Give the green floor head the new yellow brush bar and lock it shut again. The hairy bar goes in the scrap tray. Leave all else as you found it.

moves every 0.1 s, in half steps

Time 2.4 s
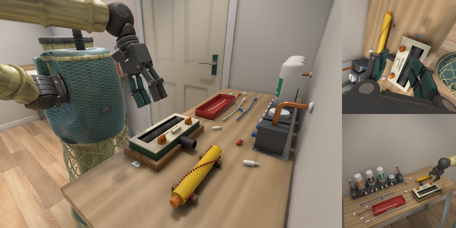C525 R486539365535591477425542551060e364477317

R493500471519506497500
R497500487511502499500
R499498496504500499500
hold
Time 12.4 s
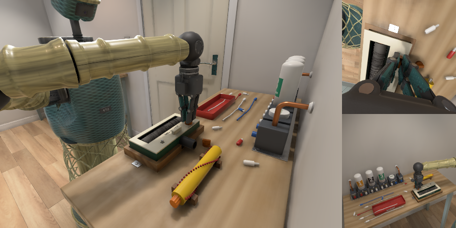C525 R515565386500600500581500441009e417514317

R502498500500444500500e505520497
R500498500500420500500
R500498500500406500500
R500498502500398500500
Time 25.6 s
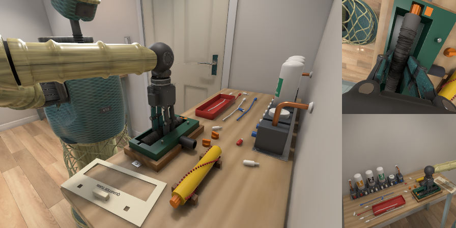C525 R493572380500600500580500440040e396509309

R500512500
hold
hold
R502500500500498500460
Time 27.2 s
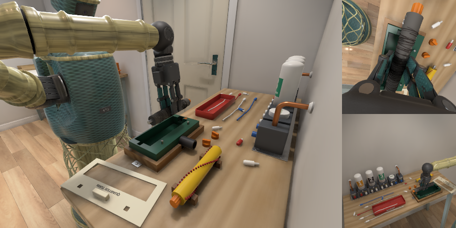C525 R502555390513599490579483442036e401497315

R574484582485500478500
R574490584486500480500
R574492584490500483500
R575494587493498488500
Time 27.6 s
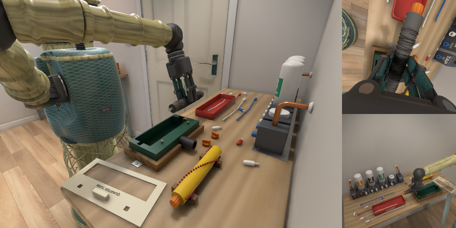C525 R518553408526595481576468444036e418489329

R573496586494498490500e583488570
R574498584e583498572
R574502584
R574504584
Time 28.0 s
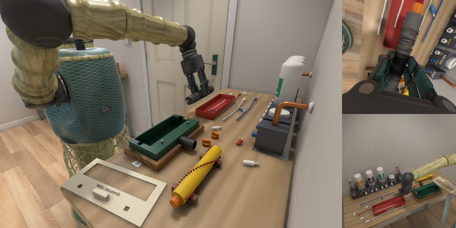C525 R533553426528594479576465445036e436488346

R573506586
R573508586
R572510584
R570512582502500500500
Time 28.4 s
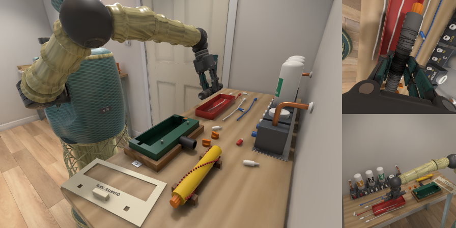C525 R549555445528594479576465445036e451489364

R564516574e558526574
R545522552
R524524527
R510516509
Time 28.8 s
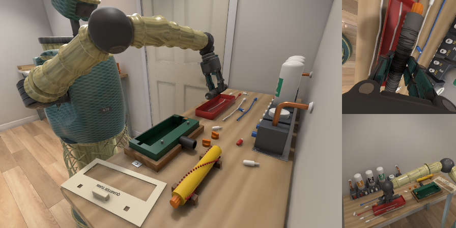C525 R557559454528594479576465445036e460493376

hold
hold
hold
R500500500
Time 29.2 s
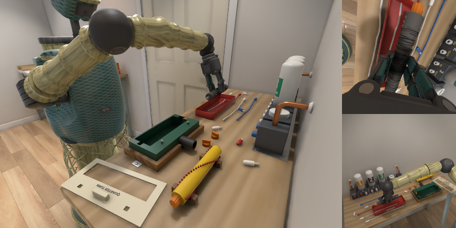C525 R557560455528594479576465445036e461494377

hold
hold
hold
R500504500503500505500
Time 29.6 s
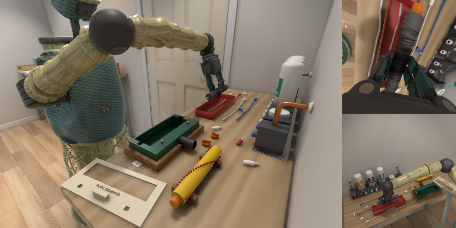C525 R557560455528594480576466445036e461494377

R502514499510500511500
R505526497516500520500
R506538493518500525500
R505552495515500522500
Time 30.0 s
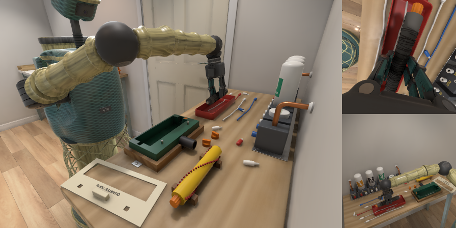C525 R558567454513599490580484442036e464502375

R505558497511500513500
R502548500507500506500
R500530500
R498514500
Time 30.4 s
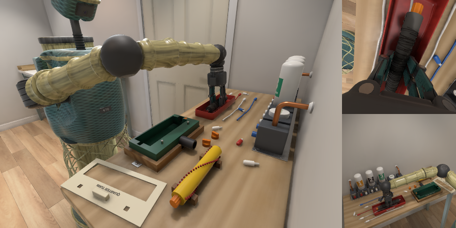C525 R559576454509599494580489441036e466510374

R498506500500500500510
R500500498500500502506
hold
hold
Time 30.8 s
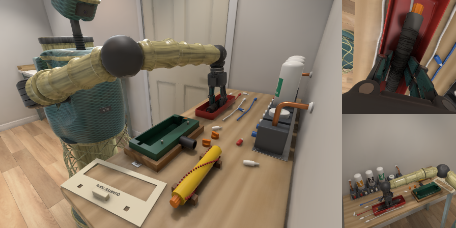C525 R559576453508599494580490441042e467511374

hold
hold
hold
hold
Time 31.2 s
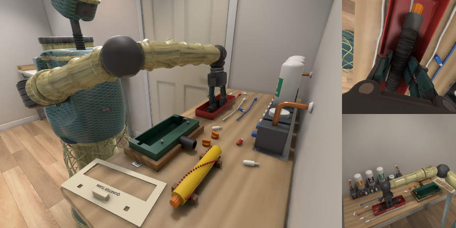C525 R559576453508599494580490441042e467511374

R500480502
R498456500500500498500
R494424490500498492500
R489408477500498484520
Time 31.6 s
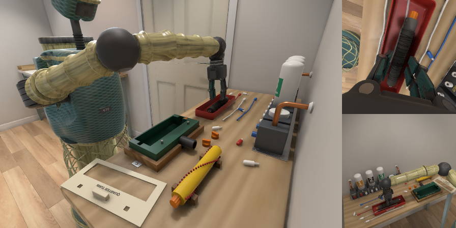C525 R558565452512599494580487442042e464506373

R479420451501500480500
R469446426501500478500
R462472406503500478500
R457486401503498480500
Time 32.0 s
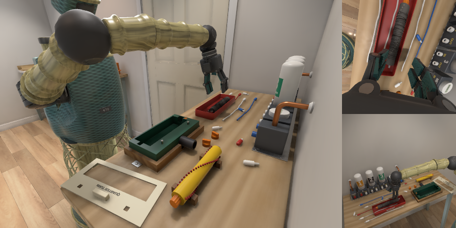C525 R551554435529596496577474442062e451498356

R455492398500498482500e418504399
R455494400500500484500e418508407
R455494398499500487500e418508416
R457494399497500489500e418508424
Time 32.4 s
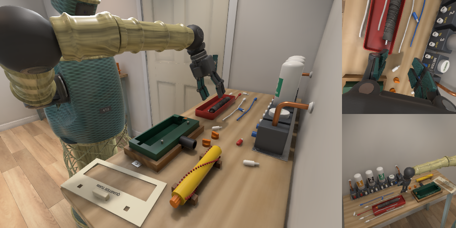C525 R542553414540592496574465442062e433499335

R457496399496500493500
R457498401495502497500
R455498400494502499500
R455500400493502502500
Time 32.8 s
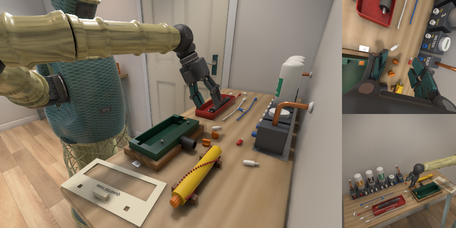C525 R534553394543590493572461443062e416500322

R455502398491502504500e430510458
R457504399491502504500
R457506399491502504500
R455504398489502503500
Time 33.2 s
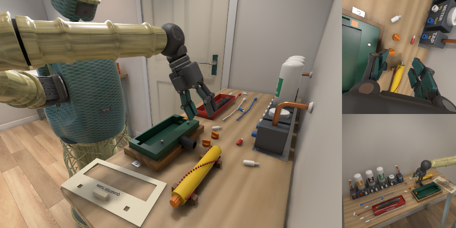C525 R523554369541590486572458445062e400502313

R455506400489504503500
R455506400488504505500e434508475
R456508402488502505500e438514476
R461508410489502503500
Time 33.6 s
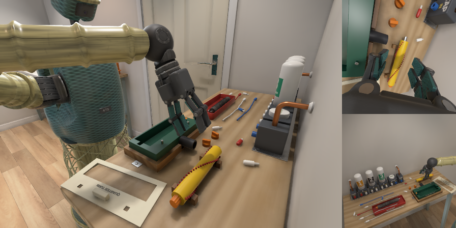C525 R515555350538590479573456447062e386504307

R472508431491502502500
R482506458493502502500
R492504482
hold
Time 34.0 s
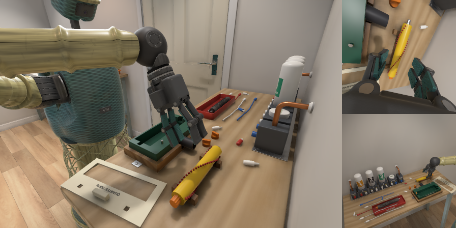C525 R510557340537589474573455448062e379505305

hold
hold
hold
R500500500
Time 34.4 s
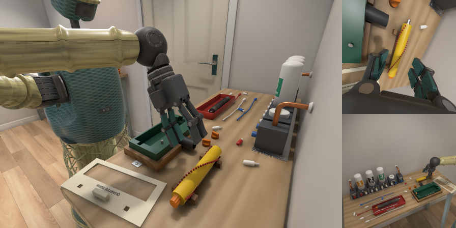C525 R510556340537589474573455448062e379505305

R500502500500500500485
R505512497
R510526492
R520550486500502500500
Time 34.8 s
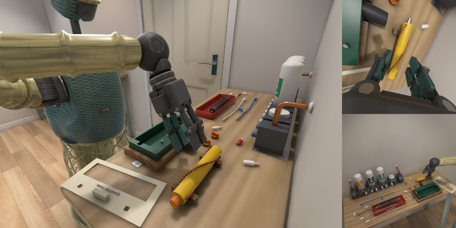C525 R512561338537589474573455448047e380506305

R525566482
R527566482e520538493
R522554485
R515536489
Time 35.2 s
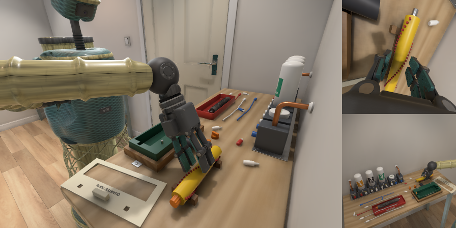C525 R517574335536589474572455448047e384513304

R510522494
R505510497
hold
R500502500
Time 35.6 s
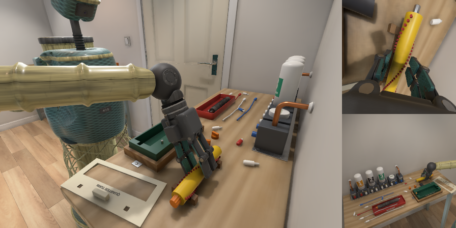C525 R518576334537589474572455448047e385515304

R500500502500500500460
R500500500500500500460
R500500500500500500460
R500500500500500500490
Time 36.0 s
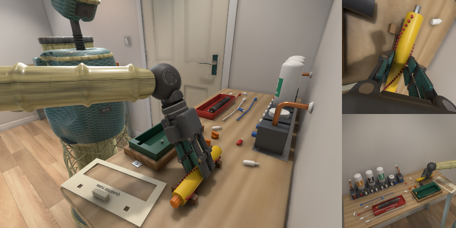C525 R518576334537589474572455448036e385515304

R500500502500500500490
R500500502500500500490
hold
hold
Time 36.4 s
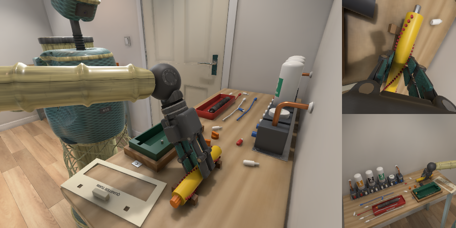C525 R518576334537589473572455448036e385515304

hold
hold
R500484500500502500500
R500468502502506500500
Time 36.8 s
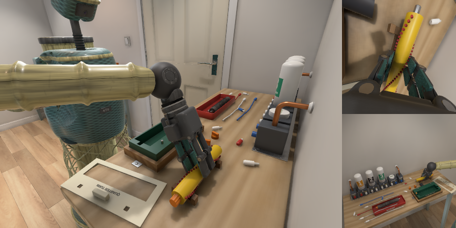C525 R518575334537589473572455447036e385514304

R499460504506518501500
R497462505510530500500
R497466503512534501500
R497468505512536503500e518486509
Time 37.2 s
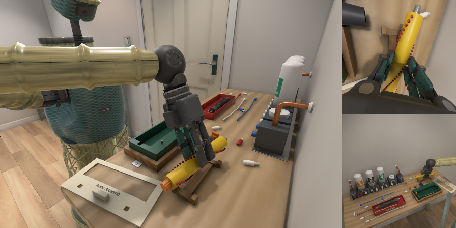C525 R517566334530592473559460429036e387510306

R498468508512536503500
R498470508512536503500
R496470507512536501500
R494470509512536501500
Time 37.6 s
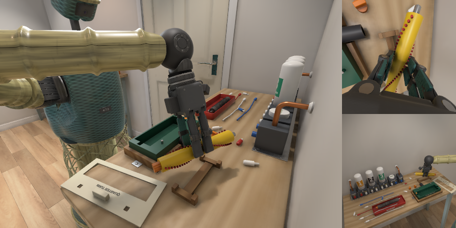C525 R516560336521594475537468413036e391506308

R493474511512534503500
R493476513512534503500
R491484518510536502500
R490490524510536500500
